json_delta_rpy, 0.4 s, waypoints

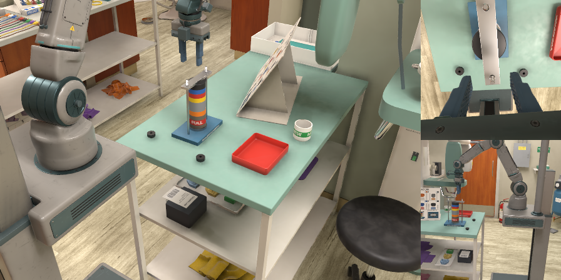R 540 -44 283, 0 -1 -100, 3 -100 1, 48. Base. Camera -455 -750 820, 69 44 -57, 54 -84 0

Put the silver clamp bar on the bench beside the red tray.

{"arm": {"position": {"x": 22.4, "y": -0.3, "z": -67.2}, "rotation": {"roll": 0.5, "pitch": 0.1, "yaw": -0.5}}}
